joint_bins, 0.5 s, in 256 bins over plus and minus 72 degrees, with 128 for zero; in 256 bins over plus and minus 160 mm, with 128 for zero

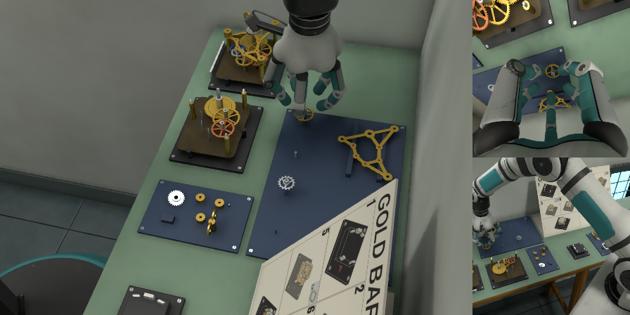R joints 2 51 82 0 47 11, 682 -27 75, 0 0 -100, 97 -24 0, 45, tips 0 -31 146, 29 -10 146, 18 25 146, -18 24 146, -29 -10 146. Torso joints 768. Base. Camera 421 -609 711, 14 61 -78, 95 -30 -6

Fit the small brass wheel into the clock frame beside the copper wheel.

128 130 127 128 127 128 67 128 130 128 126 129 128 127 127 128 129 127 129 130 129 128 128 128 128 128
